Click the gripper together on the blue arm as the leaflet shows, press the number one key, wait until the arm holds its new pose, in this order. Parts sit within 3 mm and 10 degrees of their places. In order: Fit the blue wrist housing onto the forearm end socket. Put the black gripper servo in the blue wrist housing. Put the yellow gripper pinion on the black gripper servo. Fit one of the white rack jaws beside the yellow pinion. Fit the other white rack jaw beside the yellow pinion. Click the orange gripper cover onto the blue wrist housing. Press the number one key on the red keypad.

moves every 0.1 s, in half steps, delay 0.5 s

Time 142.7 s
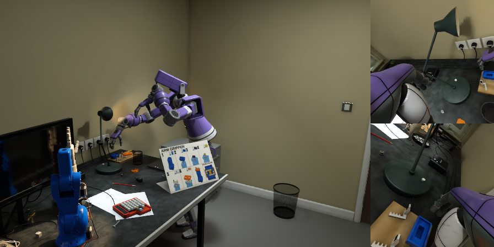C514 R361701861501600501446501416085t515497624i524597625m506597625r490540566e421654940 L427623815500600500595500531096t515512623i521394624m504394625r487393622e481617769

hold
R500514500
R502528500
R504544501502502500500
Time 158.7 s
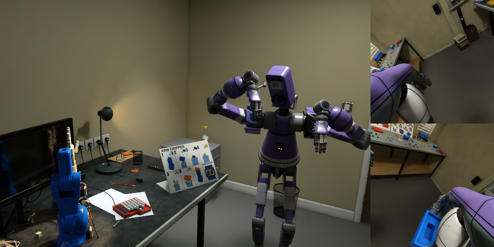C514 R601588664499600500500500400062t515510625i523586625m506586625r489543556e550584719 L677623631500600500530500595096t515512623i521394624m504394625r487393622e747617648

B568514457
B571515456
B572516455
B573516454
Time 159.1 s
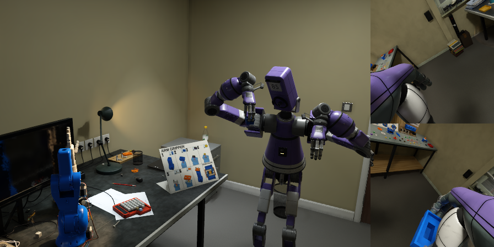C514 R590588645499600501489500401062t515510625i523586625m506586625r489543556e545584707 L662624605500600500540500592096t515512623i521394624m504394625r487393622e733617615

B574515453
B576516452
B576516453
B578516451
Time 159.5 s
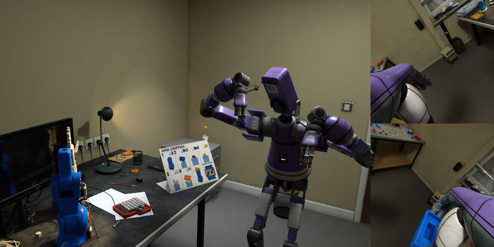C514 R575588628499600500477500403062t515510625i523586625m506586625r489543556e537584694 L641623578500600500551500586096t515512623i521394624m504394625r487393622e713617579

B579516450
B580517450
B578517451
B578516451
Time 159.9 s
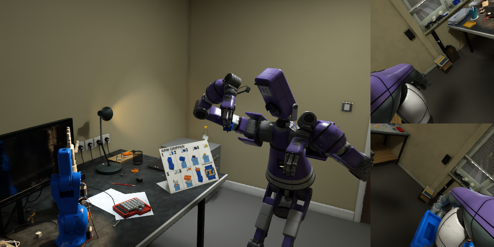C514 R556588610500600501464500407062t515510625i523586625m506586625r489543556e528584681 L615623552500600500562500578096t515512623i521394624m504394625r487393622e686617543

B579516450
B579517451
B576516453
B575516453
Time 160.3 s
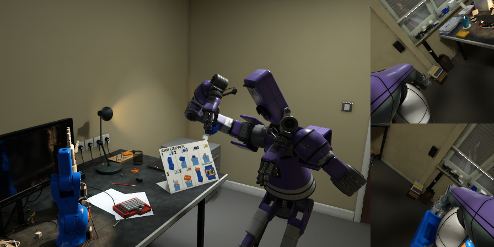C514 R533588594500600501451500413062t515510625i523586625m506586625r489543556e516584668 L583624528500600500573500568096t515512623i521394624m504394625r487393622e653617510

B574515453
B573516453
B573516454
B570515456
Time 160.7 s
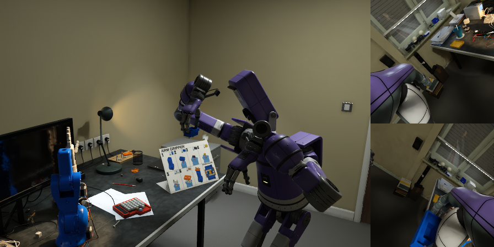C514 R509588582500600501439500421062t515510625i523586625m506586625r489543556e502584658 L549624510500600500582500557096t515512623i521394624m504394625r487393622e615617481

B570515456
B567514458
B565514459
B562514461
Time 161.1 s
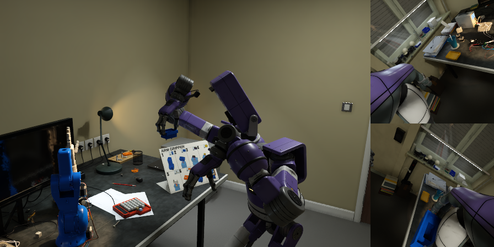C514 R484588574500600501429500430062t515510625i523586625m506586625r489543556e488584650 L514623497500600500589500546096t515512623i521394624m504394625r487393622e575617459

B561514462
B558513464
B555512466
B553511466
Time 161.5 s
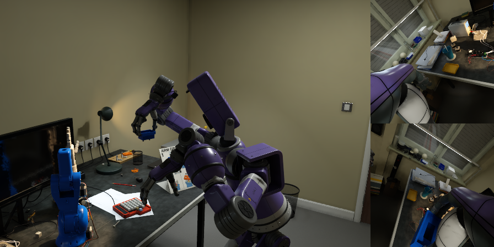C514 R460588569500600501420500440062t515510625i523586625m506586625r489543556e473584644 L480623489500600500594500534096t515512623i521394624m504394625r487393622e536617444

B549511469
B547511470
B543510473
B540509475
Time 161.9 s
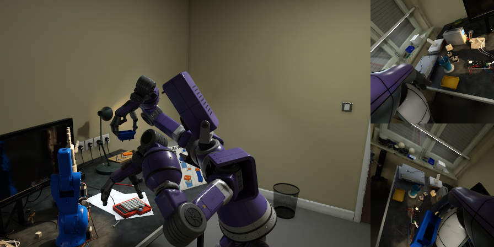C514 R439588567500600501414501449062t515510625i523586625m506586625r489543556e460584640 L450624485500600500597500524096t515512623i521394624m504394625r487393622e501617435

B536508477
B534508479
B530507481
B526507484
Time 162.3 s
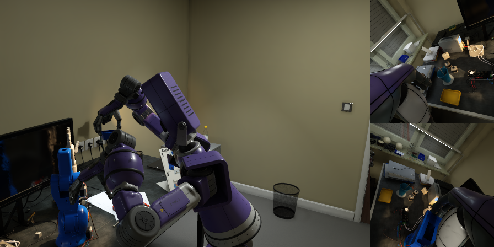C514 R421588568500600501410500457062t515510625i523586625m506586625r489543556e449584639 L425624485500600500599500514096t515512623i521394624m504394625r487393622e471617430

B522506486
B519505488
B515503490
B511502493
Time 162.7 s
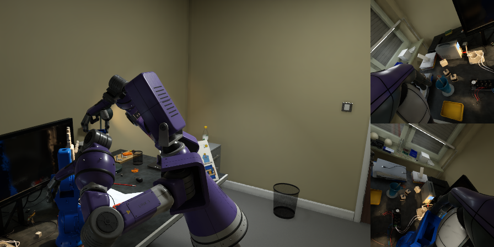C514 R408588569500600501407500463062t515510625i523586625m506586625r489543556e441584638 L406623487500600500600500508096t515512623i521394624m504394625r487393622e449617429

B507502496
hold
hold
hold
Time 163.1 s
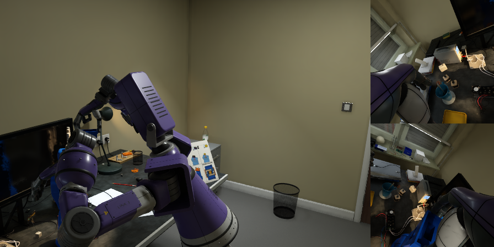C514 R400588570500600501406501467062t515510625i523586625m506586625r489543556e436584638 L395624488500600500600500503096t515512623i521394624m504394625r487393622e435617428

hold
hold
hold
Ri498475497m500479497
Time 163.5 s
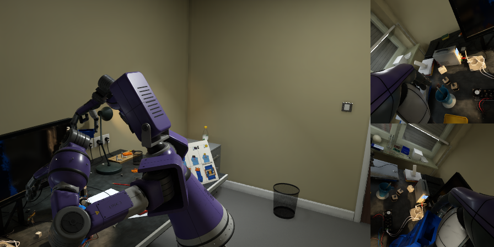C514 R397588571500600501405501468062t515510625i523586625m506586625r489543556e434584638 L391624489500600500600500502096t515512623i521394624m504394625r487393622e430617428

hold
hold
R493500503
R484502508
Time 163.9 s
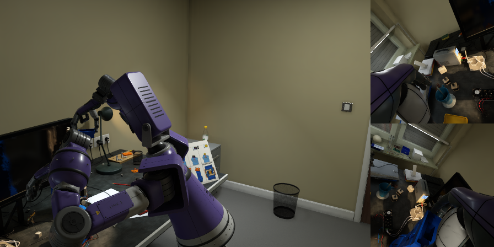C514 R398588571500600501405500468062t515510625i523586625m506586625r489543556e434584638 L391623489500600500600500502096t515512623i521394624m504394625r487393622e430617428

R466504513500502500500
R450504521
R430504530500502500500t504543488m499478496
R413506536500504500500
